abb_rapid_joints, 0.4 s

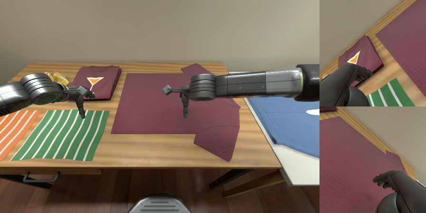R joints 103 36 -110 114 -128 69 -91, 513 -109 926, 0 0 -100, 100 0 0, 96, tips 15 -12 123, 21 106 124, 4 106 125, -13 107 122, -28 104 102. L joints 101 71 -107 114 58 -55 55, 508 325 925, 0 0 -100, -100 0 0, 96, tips 15 12 123, 21 -106 124, 4 -106 125, -13 -107 122, -28 -104 102. Torso joints 284. Base. Head 0 46. Camera 123 0 1373, 65 0 -76, 0 -100 0
T_ROB_R: MoveAbsJ [103.4,36.5,-109.9,114.4,-127.7,69.1,-90.7], vmax, fine, tool0;
T_ROB_R: g_MoveTo 96.0;
T_ROB_R: Set_thumb [14.9,-12.0,123.1];
T_ROB_R: Set_index [21.1,105.7,124.2];
T_ROB_R: Set_middle [3.9,106.3,125.3];
T_ROB_R: Set_ring [-12.5,106.7,121.6];
T_ROB_R: Set_little [-28.1,104.4,102.2];
T_ROB_L: MoveAbsJ [101.1,71.3,-107.1,114.1,57.8,-54.6,55.0], vmax, fine, tool0;
T_ROB_L: g_MoveTo 96.0;
T_ROB_L: Set_thumb [15.1,12.0,123.1];
T_ROB_L: Set_index [21.1,-105.7,124.2];
T_ROB_L: Set_middle [4.0,-106.2,125.3];
T_ROB_L: Set_ring [-12.5,-106.9,121.5];
T_ROB_L: Set_little [-28.1,-104.4,102.2];
Set_torso [284.5];
Set_base [0.0,0.0,0.0];
Set_head [0.0,45.8];

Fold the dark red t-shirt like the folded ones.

T_ROB_R: MoveAbsJ [103.3,36.3,-109.9,114.1,-127.6,69.0,-90.9], vmax, fine, tool0;
T_ROB_L: MoveAbsJ [101.0,71.1,-107.1,113.8,58.0,-54.5,54.8], vmax, fine, tool0;
Set_base [12.5,-12.4,-0.6];
